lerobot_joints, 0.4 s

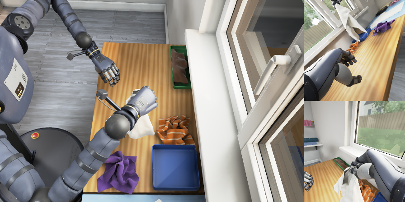R joints 67 41 -43 98 95 -53 18, 582 -67 1073, -3 70 -71, 78 46 42, 0, tips 17 44 124, 23 56 127, 3 47 126, -13 47 122, -28 49 110. L joints 47 81 -72 135 34 -18 37, 428 176 838, 31 -30 -90, -65 63 -43, 44, tips 15 -18 124, 21 -76 125, 4 -76 125, -12 -78 122, -27 -79 109. Torso joints 590. Base. Camera 577 -668 1846, 4 59 -80, 100 0 5
{"right_j1.pos": 66.8, "right_j2.pos": 41.4, "right_j3.pos": -43.4, "right_j4.pos": 97.5, "right_j5.pos": 95.2, "right_j6.pos": -52.8, "right_j7.pos": 17.6, "right_grip.pos": 0, "right_thumb_x.pos": 16.7, "right_thumb_y.pos": 43.8, "right_thumb_z.pos": 124.1, "right_index_x.pos": 22.5, "right_index_y.pos": 56.1, "right_index_z.pos": 127.1, "right_middle_x.pos": 2.9, "right_middle_y.pos": 46.6, "right_middle_z.pos": 125.7, "right_ring_x.pos": -12.9, "right_ring_y.pos": 46.7, "right_ring_z.pos": 121.9, "right_little_x.pos": -28.1, "right_little_y.pos": 48.9, "right_little_z.pos": 109.7, "left_j1.pos": 47.0, "left_j2.pos": 80.9, "left_j3.pos": -72.5, "left_j4.pos": 134.9, "left_j5.pos": 34.2, "left_j6.pos": -18.2, "left_j7.pos": 37.1, "left_grip.pos": 45, "left_thumb_x.pos": 15.1, "left_thumb_y.pos": -17.5, "left_thumb_z.pos": 124.2, "left_index_x.pos": 20.9, "left_index_y.pos": -76.0, "left_index_z.pos": 125.3, "left_middle_x.pos": 4.0, "left_middle_y.pos": -76.4, "left_middle_z.pos": 125.3, "left_ring_x.pos": -12.4, "left_ring_y.pos": -77.5, "left_ring_z.pos": 121.7, "left_little_x.pos": -27.0, "left_little_y.pos": -79.4, "left_little_z.pos": 109.3, "t1.pos": 590.1, "forward.pos": 0.0, "left.pos": 0.0, "turn_left.pos": 0.0}

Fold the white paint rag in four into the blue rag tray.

{"right_j1.pos": 67.0, "right_j2.pos": 39.9, "right_j3.pos": -44.6, "right_j4.pos": 98.1, "right_j5.pos": 92.8, "right_j6.pos": -51.6, "right_j7.pos": 19.6, "right_grip.pos": 0, "right_thumb_x.pos": 20.1, "right_thumb_y.pos": 80.9, "right_thumb_z.pos": 101.9, "right_index_x.pos": 19.1, "right_index_y.pos": 29.4, "right_index_z.pos": 114.7, "right_middle_x.pos": 5.5, "right_middle_y.pos": 35.5, "right_middle_z.pos": 118.9, "right_ring_x.pos": -12.9, "right_ring_y.pos": 46.6, "right_ring_z.pos": 121.9, "right_little_x.pos": -28.0, "right_little_y.pos": 48.8, "right_little_z.pos": 109.7, "left_j1.pos": 47.0, "left_j2.pos": 80.9, "left_j3.pos": -72.5, "left_j4.pos": 134.9, "left_j5.pos": 34.2, "left_j6.pos": -18.1, "left_j7.pos": 37.0, "left_grip.pos": 45, "left_thumb_x.pos": 15.2, "left_thumb_y.pos": -17.5, "left_thumb_z.pos": 124.2, "left_index_x.pos": 20.9, "left_index_y.pos": -75.4, "left_index_z.pos": 125.3, "left_middle_x.pos": 4.0, "left_middle_y.pos": -76.3, "left_middle_z.pos": 125.3, "left_ring_x.pos": -12.4, "left_ring_y.pos": -77.3, "left_ring_z.pos": 121.6, "left_little_x.pos": -27.0, "left_little_y.pos": -79.2, "left_little_z.pos": 109.3, "t1.pos": 590.1, "forward.pos": 0.0, "left.pos": 0.0, "turn_left.pos": 0.0}
